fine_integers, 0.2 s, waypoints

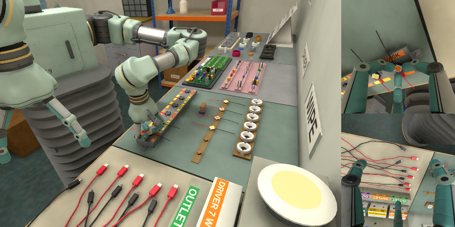R 433 -133 224, 0 0 -100, 0 100 0, 142, tips 0 -82 147, 71 41 147, -71 41 147. L 378 139 30, -5 13 -99, 34 -93 -14, 17, tips 0 18 132, 14 -8 133, -13 -8 132. Base. Camera 837 -156 470, -62 55 -56, 69 72 -6
43284,-13268,22360,-42,-31383,-12,14210,0,-8182,14668,7070,4081,14674,-7069,4079,14675,37816,13945,3045,-29572,-5166,352,1686,0,1760,13219,1430,-818,13289,-1293,-802,13246,0,0,0

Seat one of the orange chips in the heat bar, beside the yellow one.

43293,-13254,22364,-42,-31394,-17,14210,0,-8180,14669,7068,4079,14675,-7068,4079,14675,37805,13877,3044,-29630,-5319,291,1478,0,1689,13179,1330,-818,13289,-1220,-707,13219,15,-15,1
